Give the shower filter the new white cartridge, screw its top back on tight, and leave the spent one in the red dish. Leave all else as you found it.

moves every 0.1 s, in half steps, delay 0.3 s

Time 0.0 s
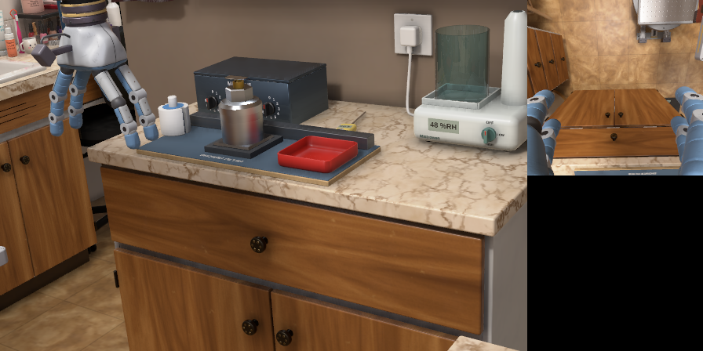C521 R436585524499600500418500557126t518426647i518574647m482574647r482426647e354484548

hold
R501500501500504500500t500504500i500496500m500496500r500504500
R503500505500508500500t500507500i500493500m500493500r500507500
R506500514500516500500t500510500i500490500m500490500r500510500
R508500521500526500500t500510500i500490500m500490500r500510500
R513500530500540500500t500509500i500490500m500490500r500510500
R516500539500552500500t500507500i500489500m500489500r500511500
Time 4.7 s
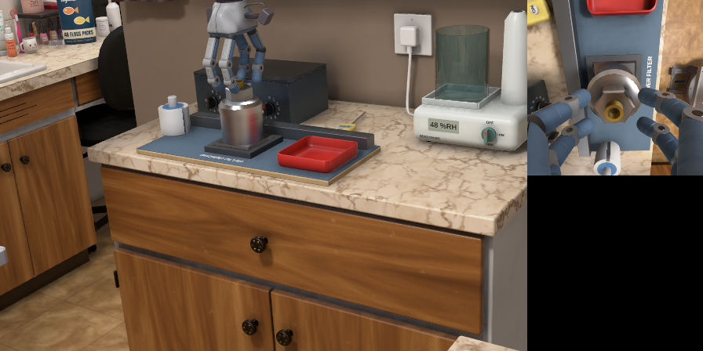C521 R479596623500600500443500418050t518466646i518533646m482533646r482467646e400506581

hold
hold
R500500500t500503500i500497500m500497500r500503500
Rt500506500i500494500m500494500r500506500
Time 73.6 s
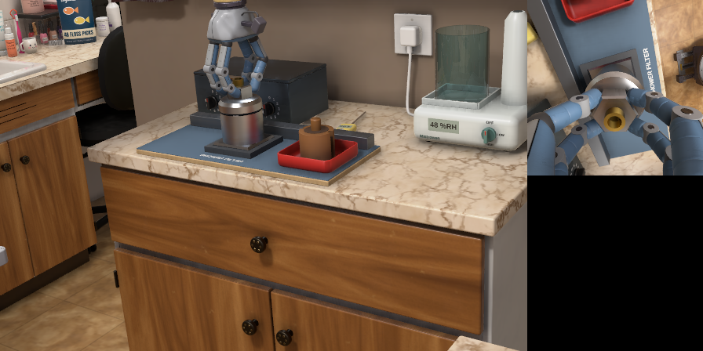C521 R479599624500600500424500435026t519479645i518521645m482520646r482479645e401506582

R500500500500484500500t500497500i500502500m500502500r500498500
R500500500500468500500t500492500i500508500m500509500r500493500
R500500500501448499500t499486501i500513501m500515501r500488501
R500500500501424499500t500490501i500512501m500512501r500489501
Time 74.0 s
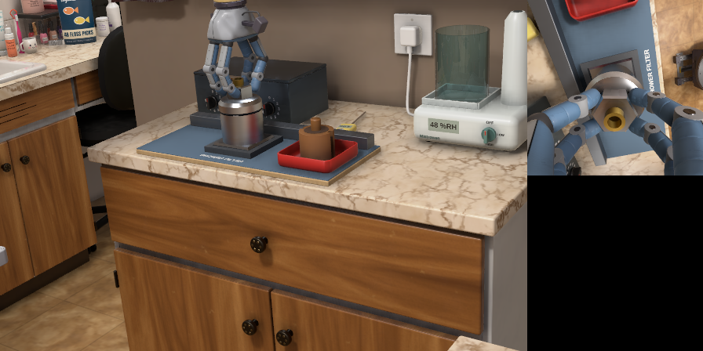C521 R479599624500600500428500431029t519477645i518523645m482522646r482476645e401506582

R500500500500404500500i500507501r500493501
R501500501500396500500m500502500
R501500501499394499500
R500500500499392499500
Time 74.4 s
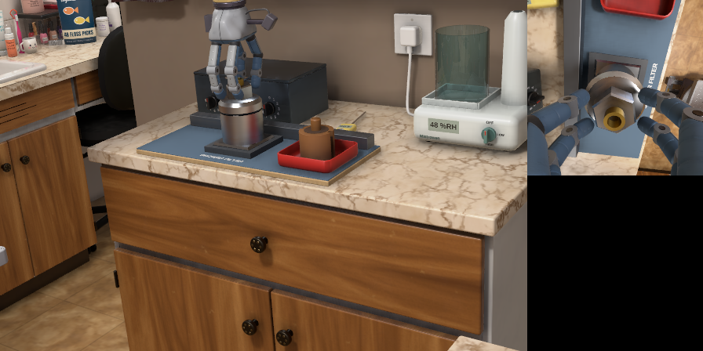C521 R479599624500600500465500406053t519465646i518534646m482535647r482466646e401506581

R500500500500392500500
R500500500500394500500
R500500500500394500500
R500500500499394499500
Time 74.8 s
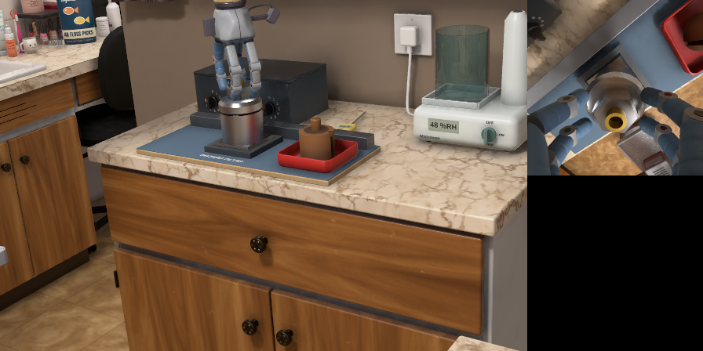C521 R479599624500600500542500409055t519465646i518535647m482536647r482464647e401506582

R500500500499394499500
R500500500500392500500
R500500500500392500500
R500500500500394500500
